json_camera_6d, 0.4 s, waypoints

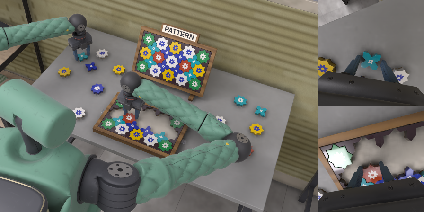R -126 37 1743, -4 65 76, 92 33 -23, 46. L -400 -264 1997, -4 65 76, 82 -42 40, 59. Base. Camera 1384, 4 -65 -76
{"right": {"position": [-0.126, 0.037, 1.743], "rotation": [0.395, -0.687, 0.610, 0.918, 0.326, -0.227], "gripper": 0.046}, "left": {"position": [-0.400, -0.264, 1.997], "rotation": [-0.577, -0.640, 0.508, 0.816, -0.417, 0.401], "gripper": 0.059}, "base": [0.000, 0.000, 0.000]}

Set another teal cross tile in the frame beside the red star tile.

{"right": {"position": [-0.126, 0.036, 1.743], "rotation": [0.395, -0.687, 0.609, 0.918, 0.326, -0.227], "gripper": 0.061}, "left": {"position": [-0.401, -0.263, 1.997], "rotation": [-0.570, -0.642, 0.513, 0.820, -0.408, 0.401], "gripper": 0.036}, "base": [0.000, 0.000, 0.000]}
